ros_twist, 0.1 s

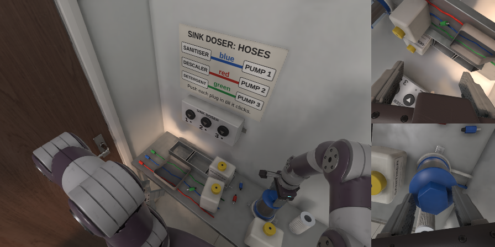R 479 -126 189, 0 0 -100, 93 36 0, 60. L 253 325 217, 74 -40 -55, 16 89 -43, 94. Base. Camera 13 41 936, 62 35 -70, 49 -87 0

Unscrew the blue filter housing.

right_twist: {linear: {x: 0.000, y: 0.000, z: 0.000}, angular: {x: -0.01, y: 0.02, z: 0.02}}
right_gripper: {position: 0.020}
left_twist: {linear: {x: 0.000, y: 0.000, z: 0.000}, angular: {x: 0.00, y: 0.00, z: 0.00}}
left_gripper: {position: 0.094}
cmd_vel: {linear: {x: 0.000, y: 0.000}, angular: {z: 0.00}}
